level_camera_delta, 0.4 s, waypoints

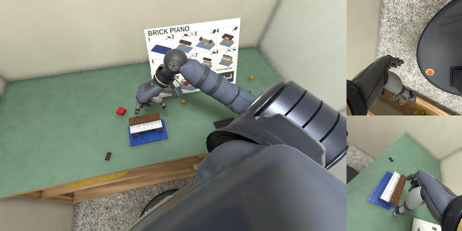R -87 521 348, 2 100 -5, -98 1 -21, 70, tips 15 -11 123, 15 105 124, 6 43 74, -10 40 66, -22 38 59. L -184 975 -269, 65 66 -38, 69 -72 -8, 96, tips 15 12 123, 21 -106 124, 4 -106 125, -13 -107 122, -28 -104 102. Base. Head -43 58. Camera 1435, 0 85 53, 100 0 0

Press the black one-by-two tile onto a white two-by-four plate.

R500496500500498500487t500510501i500487501m500501500r500499499l500500500 L500500500 B500500500
